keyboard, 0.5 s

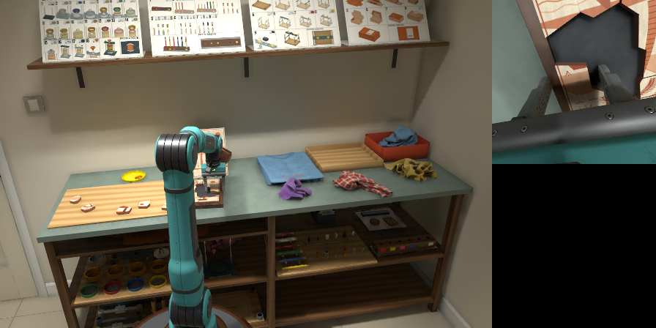R -171 872 1637, 0 100 0, -100 0 -6, 70. Base. Camera 905, -1 42 91, 100 3 0

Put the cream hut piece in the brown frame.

> a40 r34 s15 e1
